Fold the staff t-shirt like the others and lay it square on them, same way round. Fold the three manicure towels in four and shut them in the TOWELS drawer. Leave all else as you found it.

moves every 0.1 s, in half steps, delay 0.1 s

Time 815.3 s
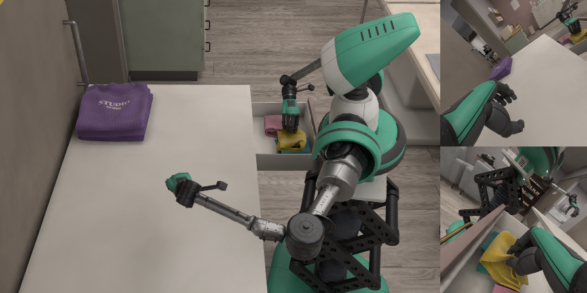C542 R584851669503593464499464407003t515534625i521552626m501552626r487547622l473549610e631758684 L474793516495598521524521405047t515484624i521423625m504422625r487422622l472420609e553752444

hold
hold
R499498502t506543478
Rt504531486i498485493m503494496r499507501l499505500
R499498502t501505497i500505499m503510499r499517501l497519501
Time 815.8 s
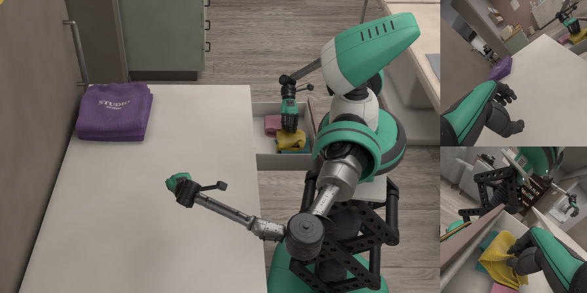C542 R583851669503593464499464407003t515534625i521552626m501552626r487547622l473549610e630758684 L474793516495598521524521405047t515484624i521423625m504422625r487422622l472420609e553752444

R501498504t501486500i501520499m501522500r500525500l499526500
R499498504t502481500i503520499m502517499r500518500l500519500
R499498504t501481501i502519499m501515500r501509499l501509499
R500498502t500493500i501508500m501506500r501506499l501505499
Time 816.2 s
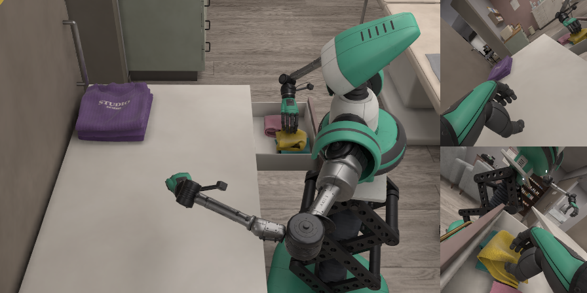C542 R583850670503593464499464407035t515521624i521572625m504571625r487571623l471573610e630758684 L474793516495598521524521405047t515484624i521423625m504422625r487422622l472420609e553752444

R500496502i500502500l501504499
R501496504t500502500i500498500
R499498504
R499498504i500499500m500499500
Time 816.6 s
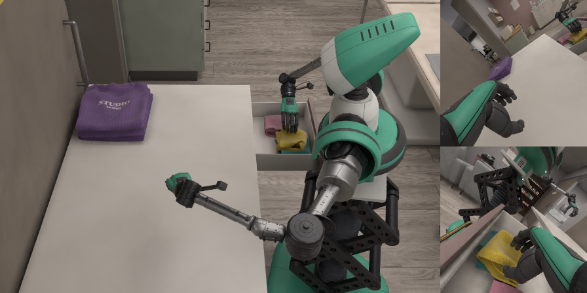C542 R583850671503593464499464407043t515518624i521576625m504576625r488576622l472578609e630758684 L474793516495598521524521405047t515484624i521423625m504422625r487422622l472420609e553752444

hold
R501496504
hold
R499498504
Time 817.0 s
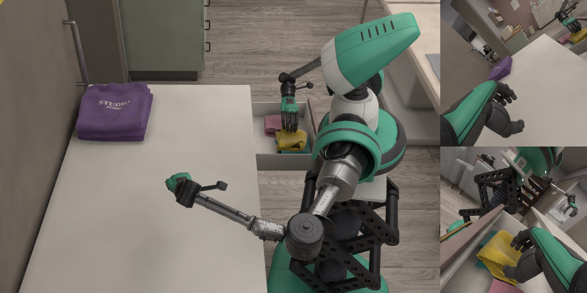C542 R583849672503593464499464407042t515518624i521575625m504575625r488576622l472578609e630758684 L474793516495598521524521405047t515484624i521423625m504422625r487422622l472420609e553752444

R499498504
R498498509
R498496515504500499500
R495494522506500500500
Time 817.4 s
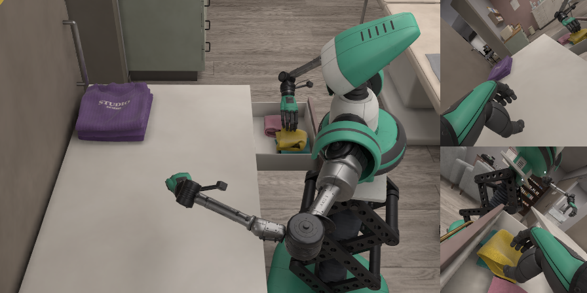C542 R582849673503593465499465406042t515518624i521575625m504575625r488576622l472578609e630759684 L474793516495598521524521405047t515484624i521423625m504422625r487422622l472420609e553752444

R495492528509502502500
R496490524509502502500
R496488517509500502500
R496486509509502502500
